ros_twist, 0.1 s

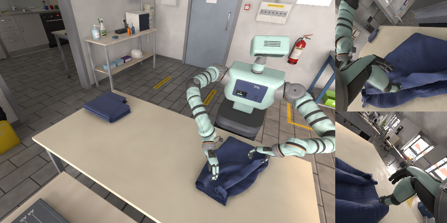R 695 -18 100, 25 17 -95, 79 53 30, 48, tips 12 9 105, 18 69 105, 3 69 105. L 479 159 96, -1 -2 -100, 4 100 -2, 41, tips 13 -14 104, 18 -67 105, 4 -69 105. Base. Camera 1228 6 811, -71 -38 -60, -50 86 5

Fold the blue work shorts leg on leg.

right_twist: {linear: {x: 0.010, y: 0.083, z: -0.018}, angular: {x: 0.17, y: -0.16, z: 0.46}}
right_gripper: {position: 0.048}
right_thumb: {thumb_x: 0.000, thumb_y: 0.000, thumb_z: 0.000}
right_index: {index_x: 0.000, index_y: 0.000, index_z: 0.000}
right_middle: {middle_x: 0.000, middle_y: 0.000, middle_z: 0.000}
left_twist: {linear: {x: 0.049, y: -0.080, z: -0.015}, angular: {x: 0.07, y: -0.02, z: -0.32}}
left_gripper: {position: 0.042}
left_thumb: {thumb_x: 0.000, thumb_y: 0.037, thumb_z: 0.003}
left_index: {index_x: 0.000, index_y: -0.013, index_z: -0.002}
left_middle: {middle_x: 0.000, middle_y: 0.000, middle_z: 0.000}
cmd_vel: {linear: {x: 0.000, y: 0.000}, angular: {z: 0.00}}
